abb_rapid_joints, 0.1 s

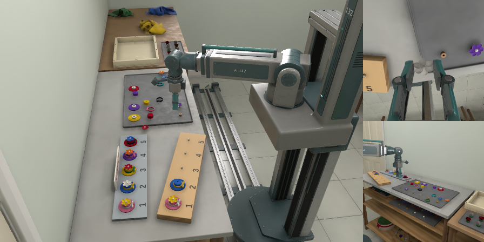R joints 25 86 4 5 -1 -86 -15, 474 -199 109, 0 -1 -100, -16 -99 1, 32. Torso joints 656. Base. Camera 602 1054 944, -10 -80 -59, -99 13 0
MoveAbsJ [24.9,86.4,4.3,4.8,-0.5,-86.4,-15.4], vmax, fine, tool0;
g_MoveTo 32.4;
Set_torso [655.7];
Set_base [0.0,0.0,0.0];

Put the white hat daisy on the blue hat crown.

MoveAbsJ [16.6,86.4,4.7,5.2,0.0,-86.5,-10.2], vmax, fine, tool0;
g_MoveTo 0.0;
